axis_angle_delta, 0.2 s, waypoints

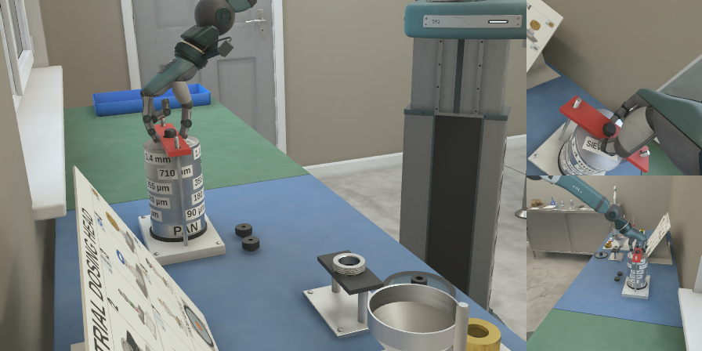R 694 -406 215, 10 9 -99, 71 -70 1, 22, tips 15 20 124, 15 69 125, 7 45 62. Base. Camera 1553 210 494, -85 -42 -33, -43 90 -4

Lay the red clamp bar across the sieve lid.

position: -0.1 0.0 -0.3; rotation: 0.64 -0.42 0.64 0.3; gripper: 0.7; thumb: 0.1 1.7 -0.3; index: 0.2 -1.6 -0.4; middle: 0.0 0.0 0.0
base: 0.0 0.0 0.0
